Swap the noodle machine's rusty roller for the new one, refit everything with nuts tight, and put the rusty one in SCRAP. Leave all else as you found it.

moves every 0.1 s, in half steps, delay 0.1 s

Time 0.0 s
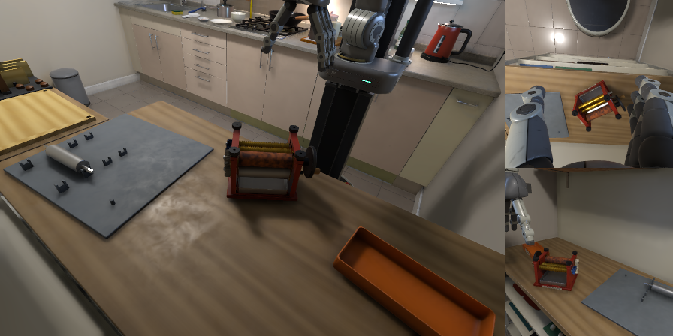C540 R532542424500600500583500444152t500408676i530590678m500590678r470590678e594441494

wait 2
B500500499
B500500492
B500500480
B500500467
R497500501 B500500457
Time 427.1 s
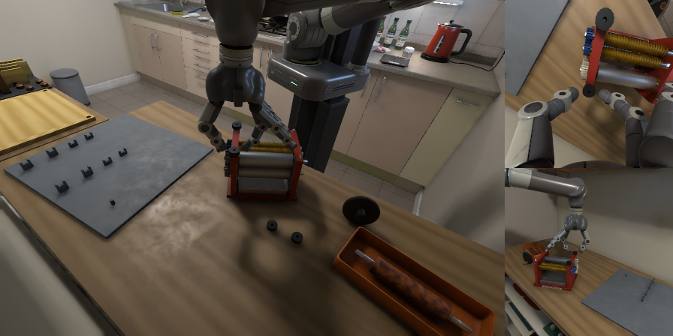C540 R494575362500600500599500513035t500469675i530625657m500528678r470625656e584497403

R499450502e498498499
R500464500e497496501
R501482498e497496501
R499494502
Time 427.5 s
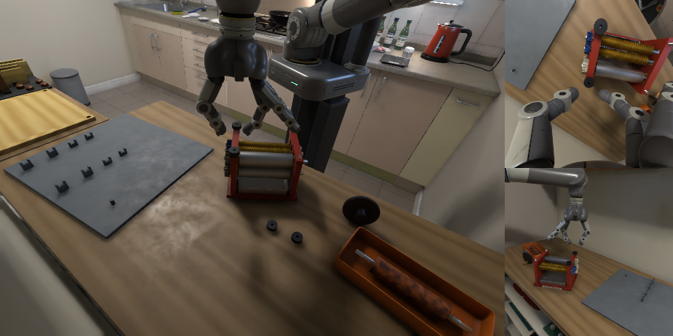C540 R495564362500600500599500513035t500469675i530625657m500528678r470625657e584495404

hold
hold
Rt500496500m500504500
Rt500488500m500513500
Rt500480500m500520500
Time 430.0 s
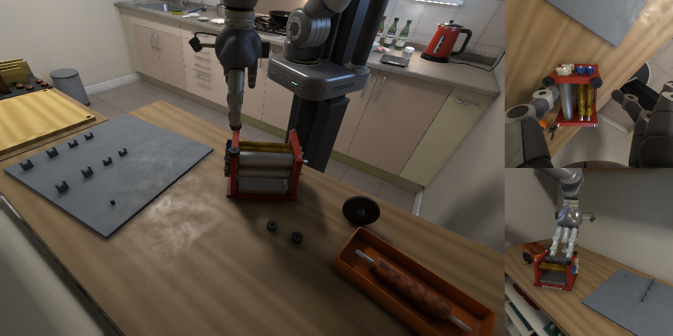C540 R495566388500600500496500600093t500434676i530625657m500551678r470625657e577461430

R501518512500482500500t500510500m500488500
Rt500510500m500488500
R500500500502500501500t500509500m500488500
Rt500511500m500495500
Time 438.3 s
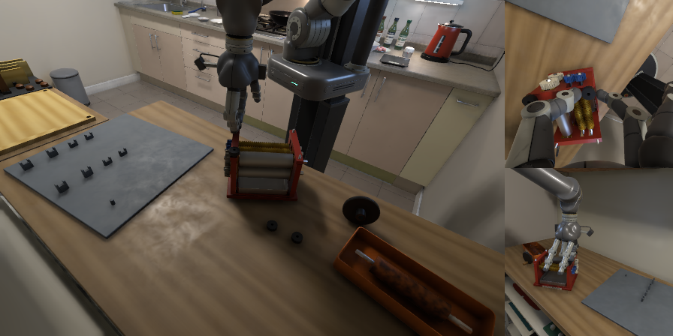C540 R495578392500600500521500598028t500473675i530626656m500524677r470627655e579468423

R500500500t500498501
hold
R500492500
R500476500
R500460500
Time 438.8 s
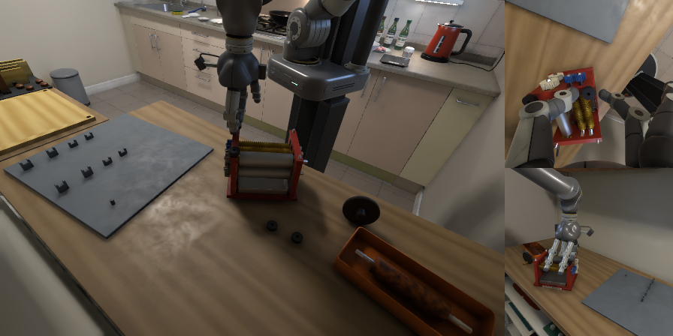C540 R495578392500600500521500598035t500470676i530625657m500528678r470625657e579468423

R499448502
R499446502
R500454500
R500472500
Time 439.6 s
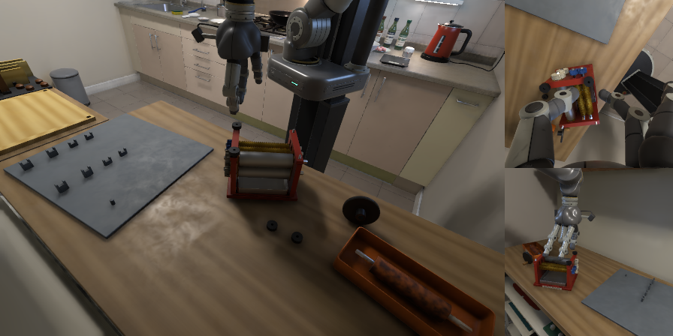C540 R494563392500600500521500598035t500470676i530625657m500528678r470625657e580463429

Rt500491500m500508500
Rt500483500m500517500
Rt500476500m500524500
Rt500472500m500527500
Rt500471500m500528500
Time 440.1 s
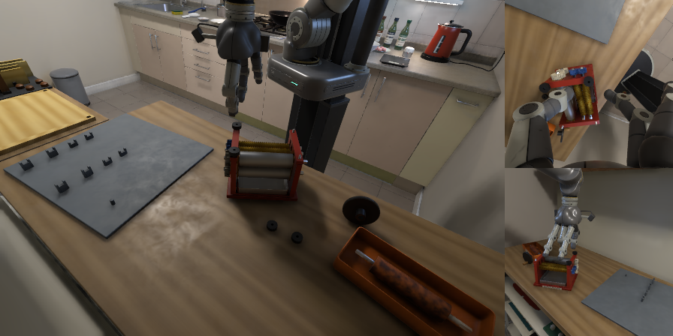C540 R495563392500600500521500598062t500457676i530625657m500542679r470625657e580463430

Rt500470499m500528499
Rt500470499m500527499
Rt500476500m500522499
Rt500486500
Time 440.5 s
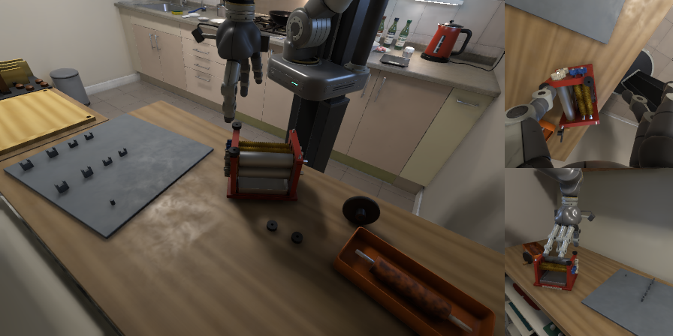C540 R495563392500600500521500598131t500423676i530625657m500577679r470625657e580463430

hold
R503498495500492500500t500509499m500489500
R507496485500480500500t500510499
R513496473500458500500t500509499m500489500
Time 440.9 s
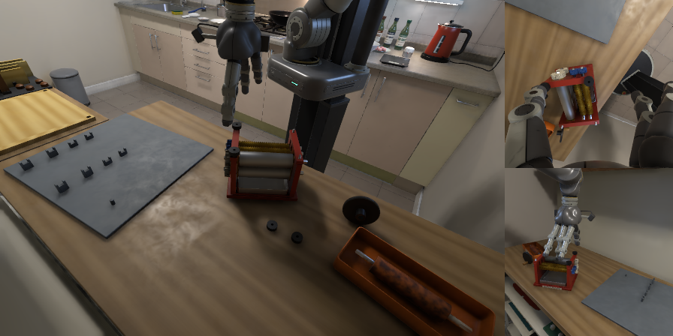C540 R495563391500600500519500598152t500411677i530625657m500588679r470625657e580462430

R518498456500434500500t500508499m500490499
R524500443500416500500t500508500m500489500
R527500436500406500500t500507500m500489500
R528500434500402500500t500507500m500488500
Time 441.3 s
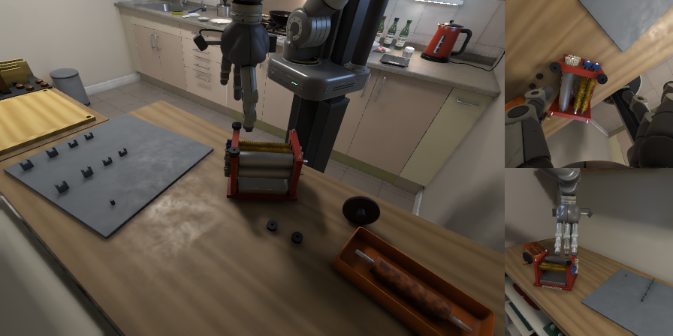C540 R499563382500600500471500596125t500423676i530625657m500571678r470625657e575458433

R528500434498402499500t500507500m500488500
R529500432498402499500t500507500m500488500
R528500434498400499500t500508500m500488500
R528504434498400499500t500508500m500488500
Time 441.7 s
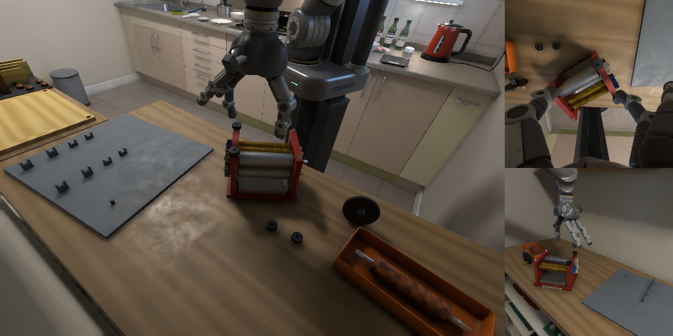C540 R505563367500600501413500549103t500431676i530625657m500558678r470625657e567456433

R528508434498402499500t500509500m500488500e480514476
R529516432498402499500t500509500m500488500
R531528433500400500500t500510500m500488500
R527546436498406499500t500510500m500488500
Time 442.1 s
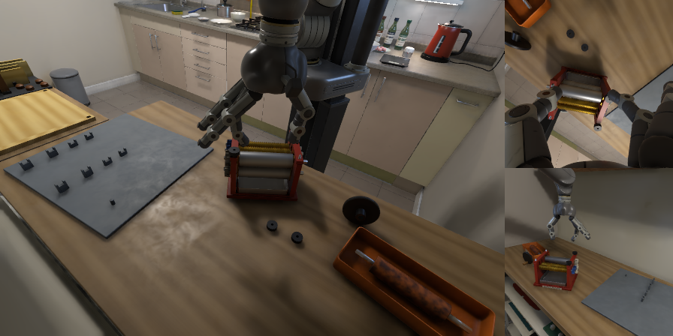C540 R512565351500600501404500473080t500440676i530625657m500543678r470625657e562459428

R525568441498412499500t500509500m500488500
R519584454498430499500t500511500m500495500
R514596469498454499500t500511500m500495500e492544455
R508598484497474501500t500512500e499542460
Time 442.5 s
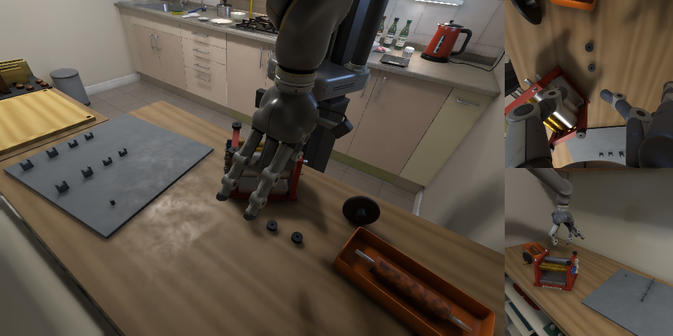C540 R518579338500600501441501419056t500451676i530625657m500530678r470625657e557467418

R503594495497490501500t500512499e498538466
R499578502
R497558503t500507498i500497502m500489497r500497502
R498534504t500503500i500500501m500500499r500499500
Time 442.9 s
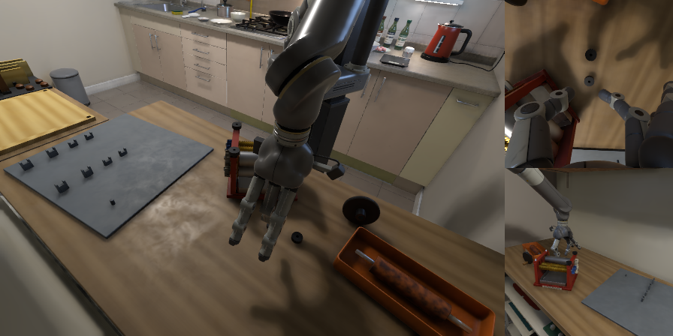C540 R519599336500600501452501412041t500463676i530625657m500528678r470625657e556476410

Rt500504500m500502500r500501499
R501502503t500501500m500502500
Rt500510497i500496503m500485495r500498503
Rt500502501i500501500m500502501r500500501
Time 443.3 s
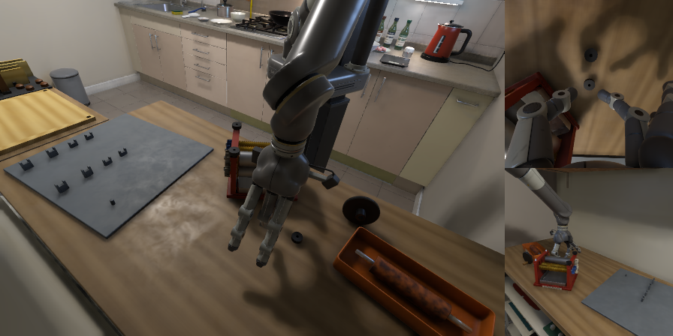C540 R519603336500600500452500413036t500467676i530624657m500526677r470625656e556478408

Rt500506499i500499501m500494499r500497502
Rt500498501i500502498m500510503r500501499
Rt500498501i500501499r500502498
Rr500503497
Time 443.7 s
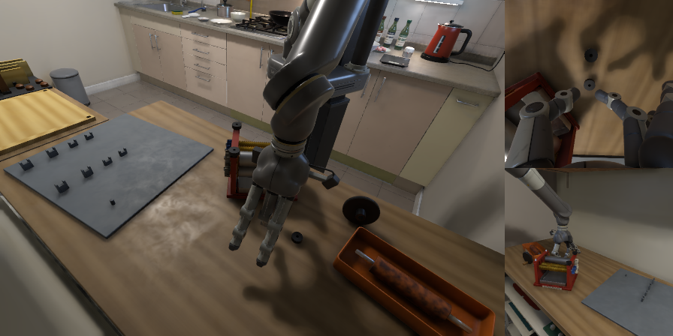C540 R519603336500600500451500413026t500472675i530623658m500521676r470620661e556478408

Rr500505496
hold
R498508499
R499520497
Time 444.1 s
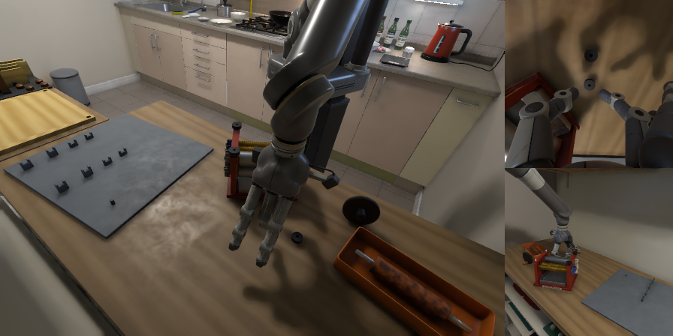C540 R519603336500600500451500413035t500470676i530625657m500528678r470622659e556478408

R501528498
R500528500r500502498
R500526500
R500524500
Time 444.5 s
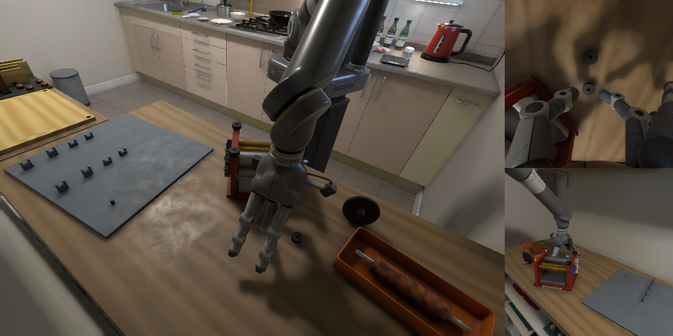C540 R519609336500600500451500413035t500470676i530625657m500528678r470624658e555481406

R500516500
hold
R499500502
hold
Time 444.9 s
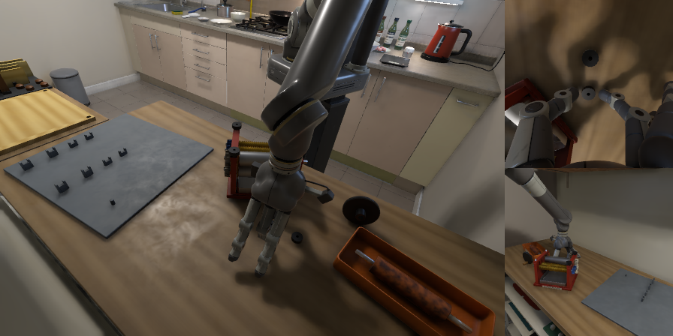C540 R519612336500600500451500413035t500470676i530625657m500528678r470623659e555483405

hold
Rt500505500m500495500r500502498
hold
Rt500505500
Rt500505500m500495500
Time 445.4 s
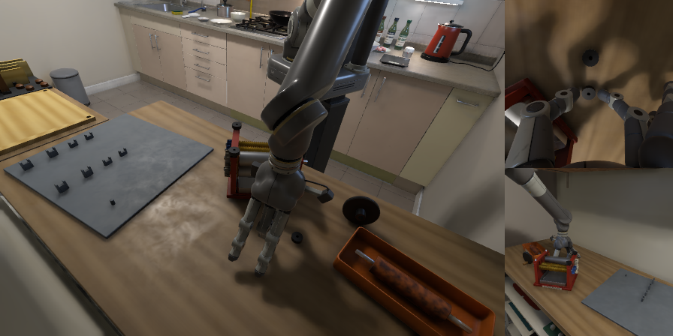C540 R519612336500600500451500413029t500473676i530625657m500525678r470623659e555482405

Rt500505500m500495500
Rt500505500m500495500
Rt500501500m500499500
Rt500511496i500496503m500483494r500500499
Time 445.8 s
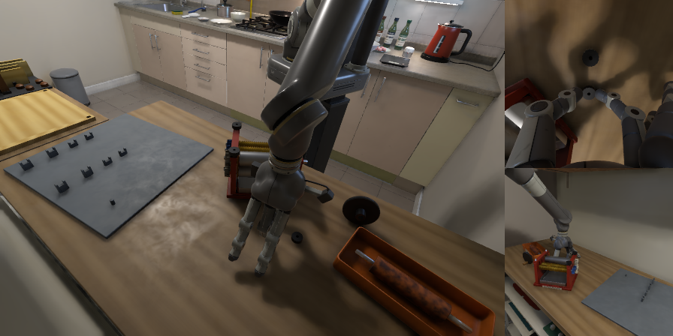C540 R519612336500600500451500413021t500477676i530625657m500521678r470622659e555482405

Rt500521490i500493506m500468484r500497503
Rt500528486i500493506m500458476r500494505
Ri500492506r500493505
Rt500527487i500492506m500458477r500492506
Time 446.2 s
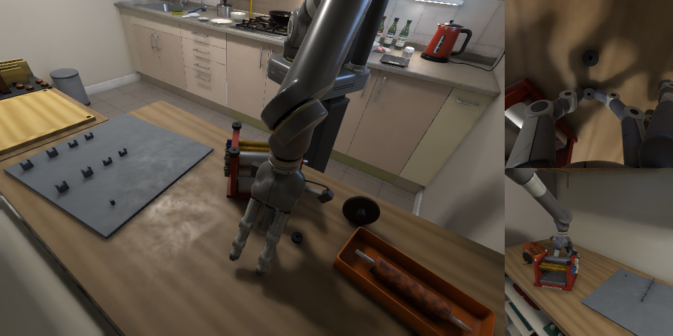C540 R519612336500600500451500413017t500479675i530618662m500519677r470617663e555482405

Ri500492506r500492505
Ri500492505r500492505
Ri500492505r500493504
R500492500i500492505r500493504
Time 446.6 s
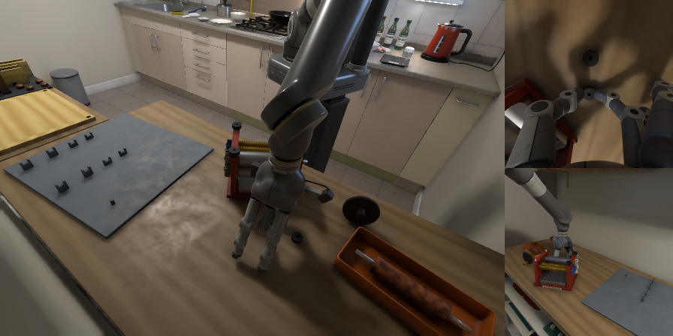C540 R519612336500600500451500413016t500479675i530608669m500519678r470607670e555482405

R500476500i500492505r500493504
R500456500i500491504r500494503
R502438501
R500422504500496500500i500495502r500497501e509464528
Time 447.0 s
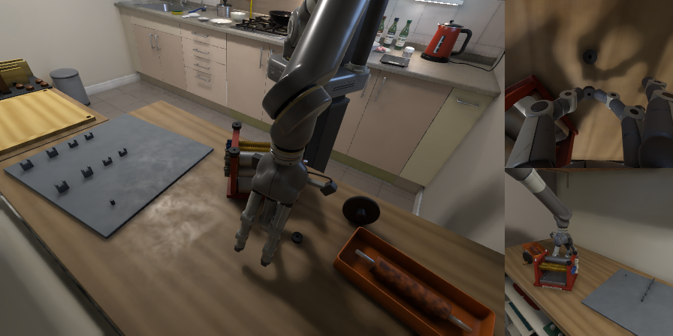C540 R519605336500600500451500413016t500479675i530598675m500519678r470599674e555480407

R501408507500490500500r500497501
R505402518500476500500r500497501
R507406532502456501500
R511418549503436499500
